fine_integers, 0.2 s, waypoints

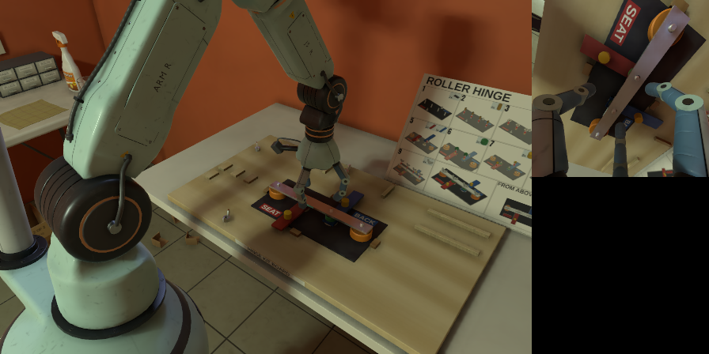R 431 -64 95, -1 1 -100, 100 -3 -1, 80, tips 0 -48 146, 42 24 147, -42 24 146. Base. Camera -188 -453 650, 62 54 -57, 64 -77 -4
43087,-6440,9510,-22438,-21782,103,8002,0,-4783,14622,4170,2416,14670,-4156,2402,14643,0,0,0

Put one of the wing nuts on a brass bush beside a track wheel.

41459,-4479,10010,-21763,-22459,110,6163,0,-3683,14622,3170,1816,14670,-3156,1802,14643,-2,-1,0
